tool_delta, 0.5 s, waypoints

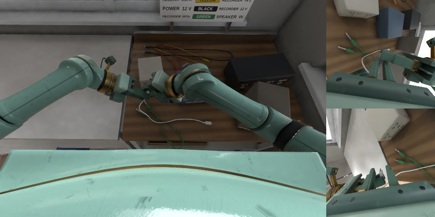R -52 462 276, -65 70 29, 68 71 -18, 30. L -67 462 255, 72 69 3, 68 -71 -19, 13. Base. Head 0 66. Camera 1409, 0 91 41, 100 0 0

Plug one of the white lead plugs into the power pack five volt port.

R549500483488496468500 L518504513507499498487 B500500500
